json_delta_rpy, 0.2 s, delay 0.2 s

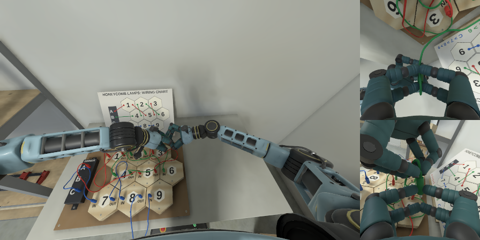R 454 34 185, 6 96 -28, 96 2 28, 6, tips 18 -10 108, 19 12 108, -19 6 107, -19 -6 107. L 436 38 208, 41 -47 -78, 73 68 -2, 0, tips 19 5 109, 19 -6 110, -19 -8 109, -19 9 109. Base. Head -5 48. Camera 132 -7 670, 67 -6 -74, -9 -100 0

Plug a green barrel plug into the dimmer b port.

{"right": {"grip": 0.23, "thumb": {"thumb_x": 0.0, "thumb_y": -8.2, "thumb_z": 0.5}, "index": {"index_x": 0.0, "index_y": 8.1, "index_z": 0.5}, "middle": {"middle_x": 0.0, "middle_y": 10.1, "middle_z": 0.9}, "ring": {"ring_x": 0.0, "ring_y": -10.1, "ring_z": 0.9}}, "left": {"position": {"x": 0.2, "y": -0.1, "z": -0.3}}}
